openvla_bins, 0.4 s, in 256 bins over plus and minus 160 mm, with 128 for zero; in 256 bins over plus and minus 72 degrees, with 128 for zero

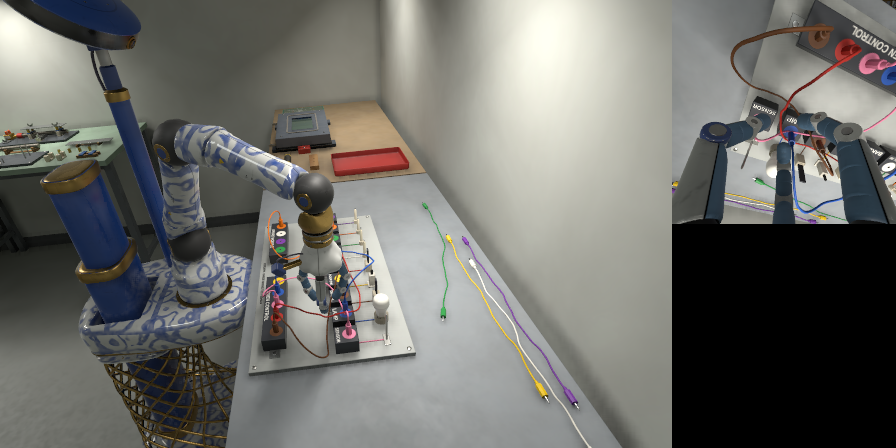R -24 159 851, 7 86 51, 3 -52 86, 36, tips 0 -26 147, 22 13 147, -22 13 147. Base. Camera 702, -7 -85 -52

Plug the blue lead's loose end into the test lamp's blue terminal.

150 150 142 131 159 147 65 128 128 128 128 128 128 128 128 128 128 128 128
